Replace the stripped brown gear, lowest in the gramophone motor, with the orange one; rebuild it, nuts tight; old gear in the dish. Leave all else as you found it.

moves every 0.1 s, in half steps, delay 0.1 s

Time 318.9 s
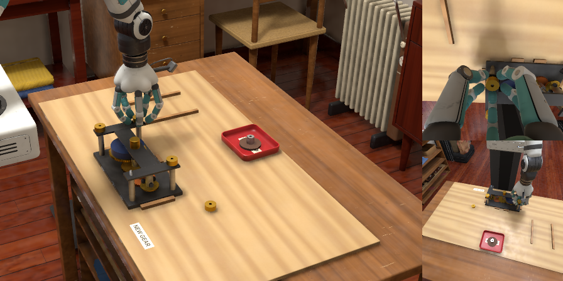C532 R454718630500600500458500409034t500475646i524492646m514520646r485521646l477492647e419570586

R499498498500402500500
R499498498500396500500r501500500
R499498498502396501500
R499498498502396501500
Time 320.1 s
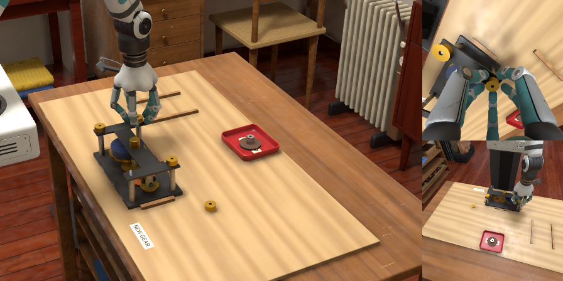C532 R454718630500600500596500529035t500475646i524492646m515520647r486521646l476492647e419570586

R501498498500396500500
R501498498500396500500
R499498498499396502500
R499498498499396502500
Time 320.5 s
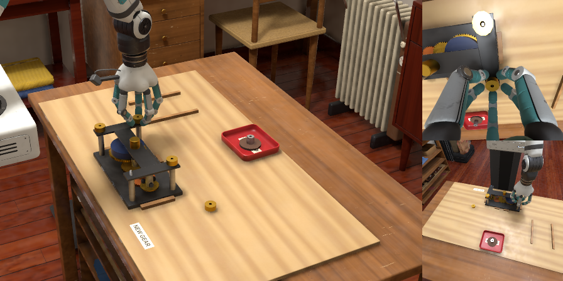C532 R454718630500600500548500588035t500475646i524492646m515520647r486521646l476492647e419570586

R499498498500396500500
R499498496500396500500
R499498498500396500500t500503500i498501500m498497500r501498500l503501500
R501498498502396501500t500505500i496501500m497496500r502496500l505502500
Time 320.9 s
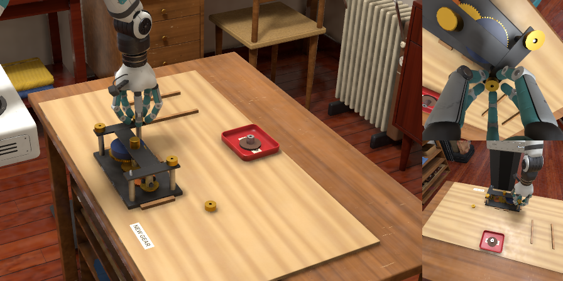C532 R454718630500600499483501598035t500475646i524492646m515520647r486521646l476492647e419570586

R501498498502402501500m497496500
R499498498500414500500t500505500i496501500m497495500r502496500l505502500
R499498498500434500500t500505500i496501500m497495500r503496500l505502500
R499498498500466500500t500501500i496501500m496495499l505502499
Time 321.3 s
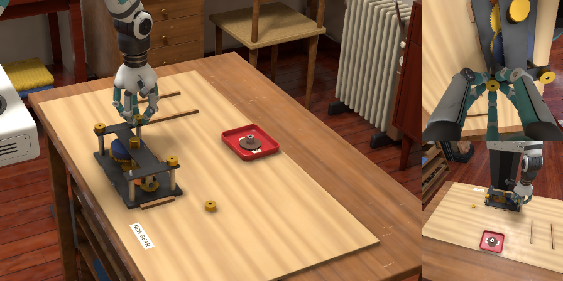C532 R454718630500600500417500555025t500480647i521493646m512516647r487517646l481494647e419570586

R499498498500502500500t500499499i496502500m499499499r500501500l500500499
R499500498500536500500t500505497i495502497m495494496r504495497l507502496
R499500498501562498500t500511495i489504493m492489492r508490493l514504492
R501498498501584498500t500515493i483506489m488484488r511484489l521506488
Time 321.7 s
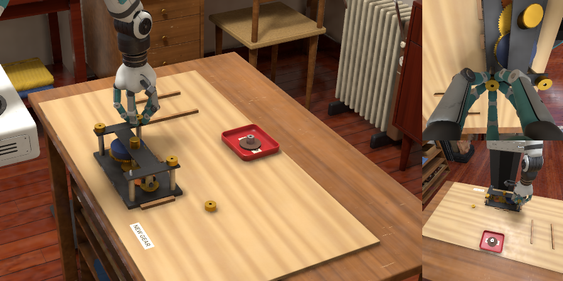C532 R454718630500600500415500552023t500480646i519494647m511514647r488516647l481494647e419570586

R501498498500598500500l520505489
R499498498500604500500m488485489r510485490
R499496498500604500500l519503489
R499496498500604500500m487485489
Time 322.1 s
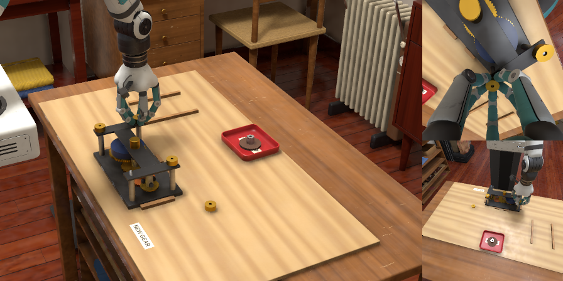C532 R454718630500600499467501595020t500482646i518493646m511514646r489515646l483496646e419570586

R499498498500604500500
R499498498500604500500
R499496498500606500500
R499496498501608498500i485507490l520502489
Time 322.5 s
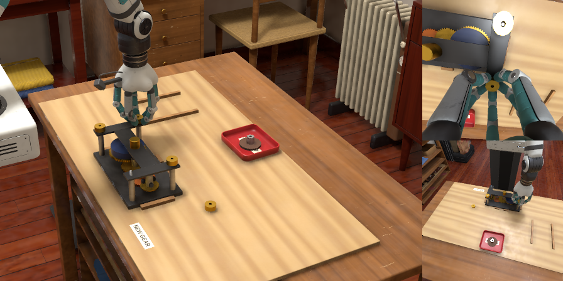C532 R454718630500600499542501591020t500482646i518494646m511514646r489515646l482496647e419570586

R499496498501610498500
R499496498502610501500
R499496498502608501500
R499496498500608500500
